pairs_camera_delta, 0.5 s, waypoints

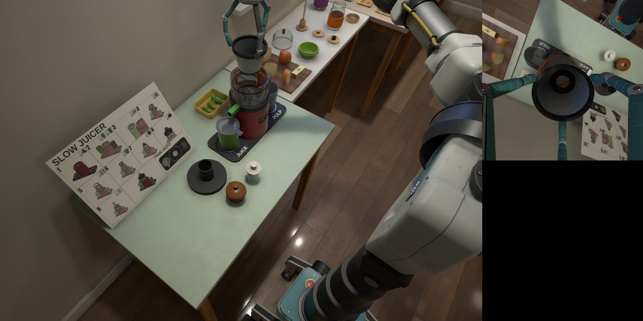R 28 -359 967, 1 58 82, -65 62 -44, 106, tips 0 -58 199, 51 30 199, -53 30 200. Base. Camera 990, 0 -57 -82

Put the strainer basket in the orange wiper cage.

position x=+2 y=+46 z=+85 rotation rx=+0.3 ry=+0.0 rz=+0.0 grip=-15 thumb thumb_x=+0 thumb_y=+14 thumb_z=-1 index index_x=-18 index_y=-11 index_z=-1 middle middle_x=+18 middle_y=-11 middle_z=-1 | base forward=+0 left=+0 turn_left=+0.0
